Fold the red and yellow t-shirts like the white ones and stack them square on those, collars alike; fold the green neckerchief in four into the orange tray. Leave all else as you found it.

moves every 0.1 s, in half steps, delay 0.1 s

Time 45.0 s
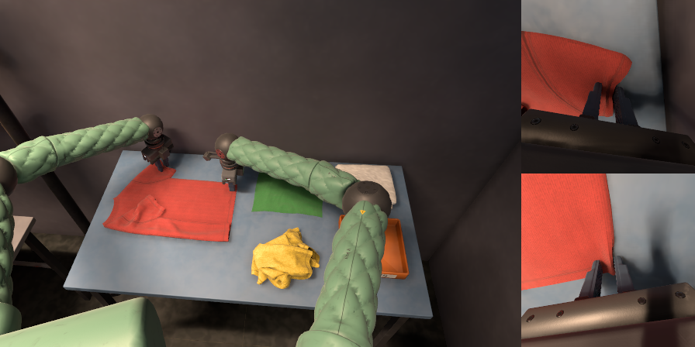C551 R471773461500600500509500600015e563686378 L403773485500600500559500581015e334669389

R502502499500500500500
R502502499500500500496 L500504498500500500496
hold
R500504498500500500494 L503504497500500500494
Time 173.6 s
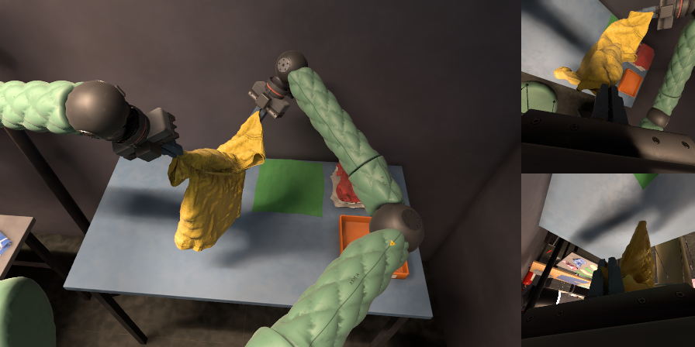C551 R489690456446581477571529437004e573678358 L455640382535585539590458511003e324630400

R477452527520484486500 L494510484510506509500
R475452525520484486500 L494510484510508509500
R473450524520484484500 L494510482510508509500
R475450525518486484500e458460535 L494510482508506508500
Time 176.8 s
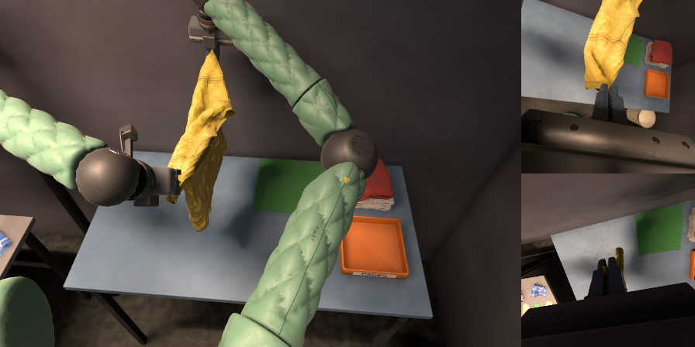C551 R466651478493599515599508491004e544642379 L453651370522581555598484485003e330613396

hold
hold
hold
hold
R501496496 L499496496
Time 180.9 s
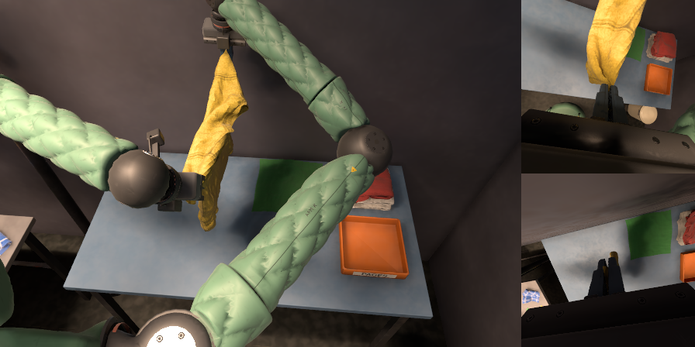C551 R476653482497599514599504491004e554646386 L463653367518585550598487487003e340607393

R535506509501500494500 L537506482495500503500
R533504508499500494500 L537506484495500503500
R523502506 L526504488495500503500
R512500503500500498500 L515500491
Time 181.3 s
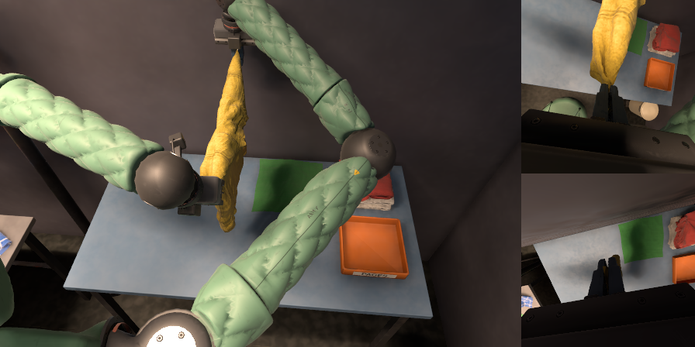C551 R483655484501599514600501491004e555647385 L472655365515587547599490488003e350607393

R504498501 L504498493498500500500
R499496498
hold
hold
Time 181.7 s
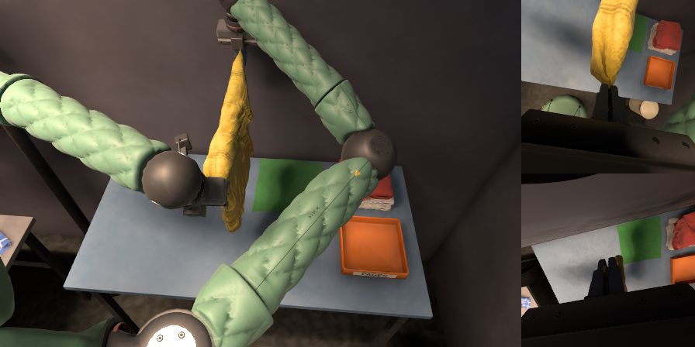C551 R485656485501599514600500491004e556647385 L473656364515588546599490488003e352607393

hold
hold
L499498498
R496496499 L499498498
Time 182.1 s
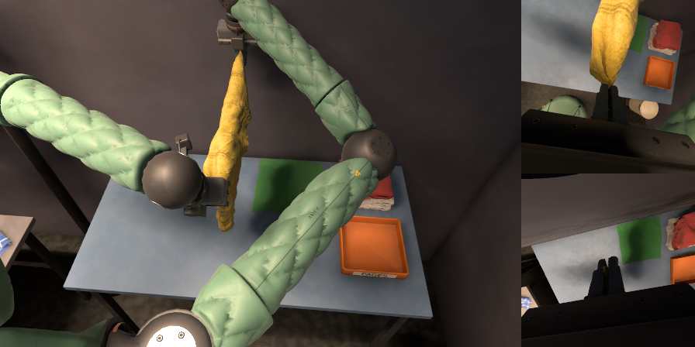C551 R485656485501599514600500491004e556647384 L473656364515588546599490488003e353607393

hold
hold
R499496498
hold
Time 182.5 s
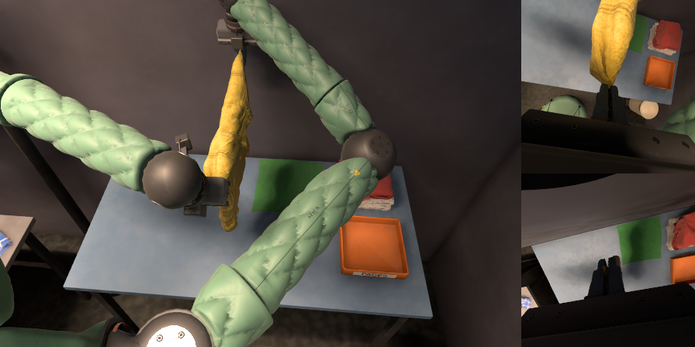C551 R485656485501599514600500491004e556647385 L473656364515588546599490488003e353608393

hold
hold
hold
hold
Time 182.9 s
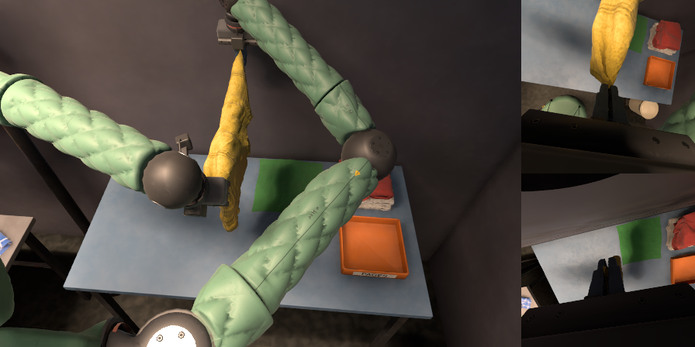C551 R485656485501599514600500491004e556647385 L473656364515588546599490488003e353607393

hold
hold
hold
hold
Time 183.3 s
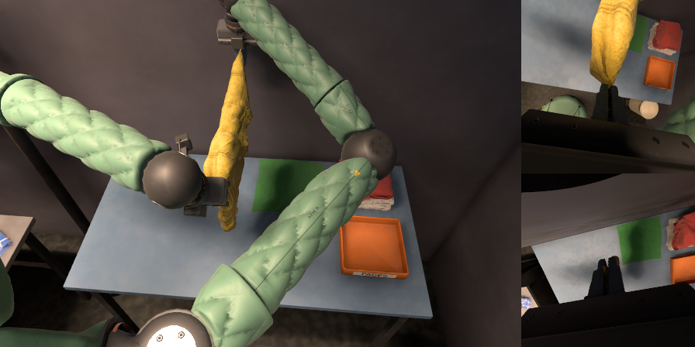C551 R485656485501599514600500491004e556647385 L473656364515588546599490488003e353607393

hold
hold
hold
hold
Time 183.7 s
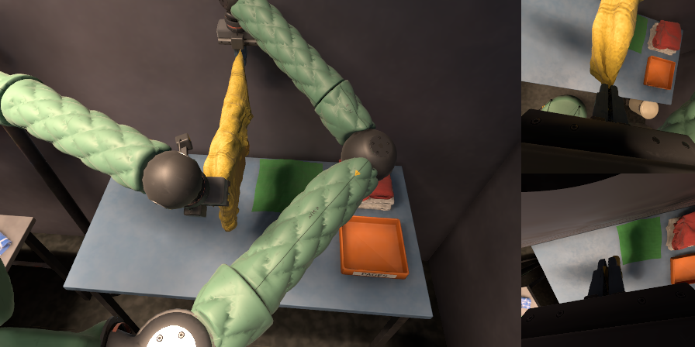C551 R485656485501599514600500491004e556647385 L473656364515588546599490488003e353607393

hold
R503512497e499506504 L503512497498500500500
R507530496e507512496 L507530496494500501500
R509548496500500498500 L509550496489500501500
R509558496499500496500 L509562498487502501500
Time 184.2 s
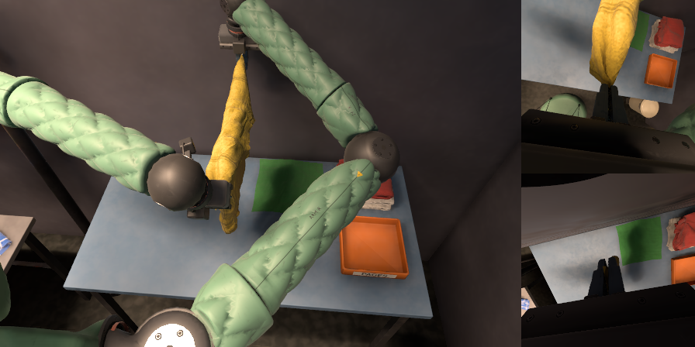C551 R486661485501599514600500491004e557648383 L474661364514589543599490488003e354609394

R504562499 L504562499487502501500
R499564498499502496500 L500564498487500501500
R493560496499502494500 L495562497488500499500
R488558497500500492500e491518510 L488560497488502497500
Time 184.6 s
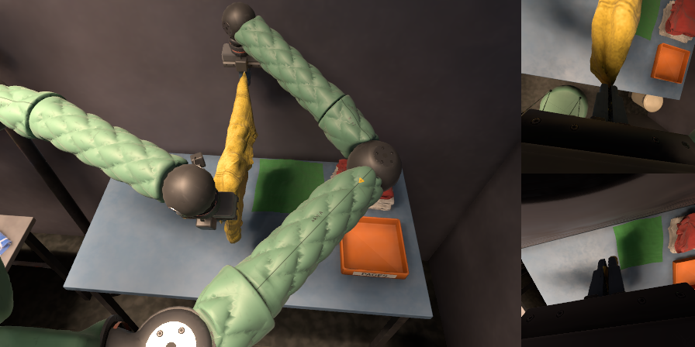C551 R487675485505599513599497490004e559654382 L476675365514593534599490489003e355620398

R480556499499500489500 L478558499487502495500
R468552503499500487500 L471554501487502493500
R462552503499500485500 L464552504490502491500
R462550503499502485500 L462552503492502492500
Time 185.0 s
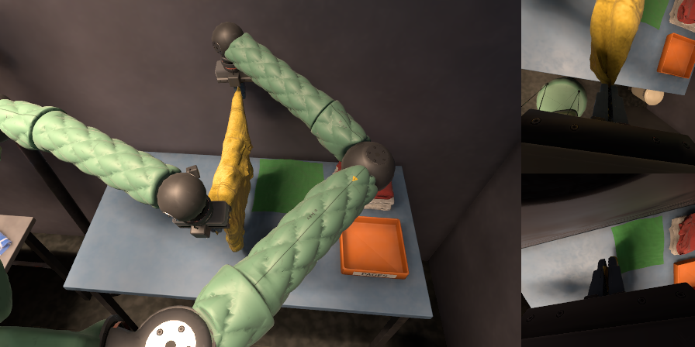C551 R482688486513598513599488490004e557657384 L471688365518595526598484489003e348632402

R463548501499502487500 L461550501492502492500
R463546501499500487500 L461546499492502490500
R458544502501500488500e458514535 L459544500494502490500
R456542504501500488500e456514535 L456544502494502492500
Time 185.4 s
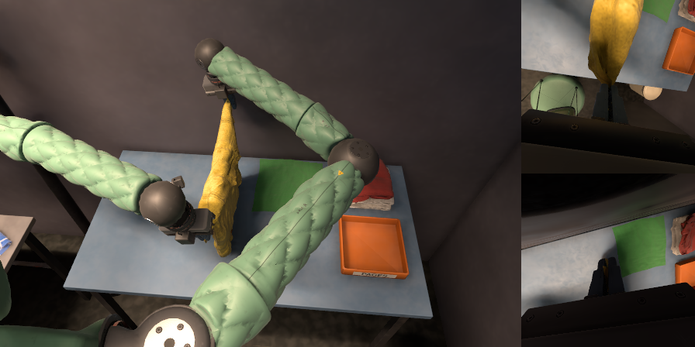C551 R474700487523597512597478489004e551660390 L463699366525595520596477488003e336645404

R454540503500502490500e454514536 L454542501494502492500
R452544503500502490500 L454542503494502490500
R450542502500500490500 L452542503494502490500
R450538502500500490500 L450540502494502490500
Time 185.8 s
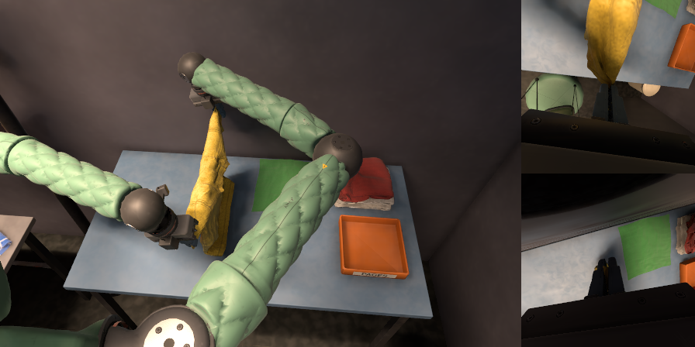C551 R465710488531594512595471488004e543662396 L453709367532594515595470488003e321656403

R452538503500500490500 L451538500496502491500
R452538503500500490500 L452538501496500491500
R450538502500500490500 L450540502496500491500
R448538502500500490500 L450538502496502491500
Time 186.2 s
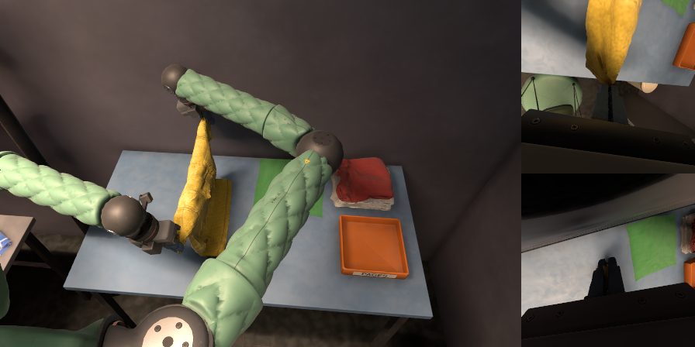C551 R454719489538592512592464488004e534665402 L443718368539592512592463488003e305667399

R448538502500500490500e434518535 L450538502496502491500
R452538503501502488500e437518530 L450538502498500491500
R452538503503500488500e433522531 L451540500498500491500
R452538503502500490500e433522529 L452538501499502489500
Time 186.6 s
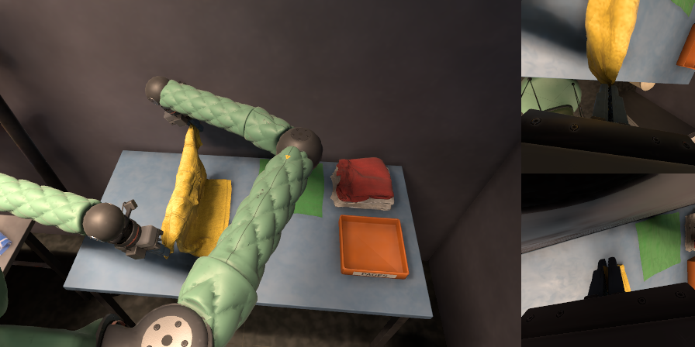C551 R443728490545588512589456488004e522669408 L432727370545589510589456489003e288676392

R451540500500500490500 L452540503499502489500
R450538502500500490500 L450540502499500489500
R450540502500500490500 L450538502500500490500
R450540502500502490500e420510525 L450538502500500490500
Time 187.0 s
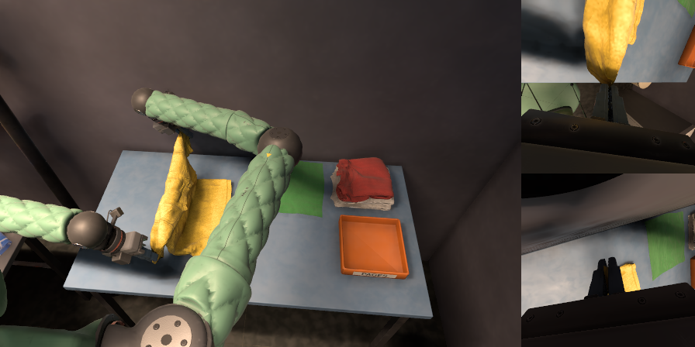C551 R433737491552585512585450487004e511673413 L422736370552585508585449489003e271686381

R450538502500500490500e415494526 L450540502499502489500
R450534502500500490500e416504523 L450538502500502490500
R450536502500500490500e417520519 L451538500500500492500
R452538503500500490500 L452536501500500490500
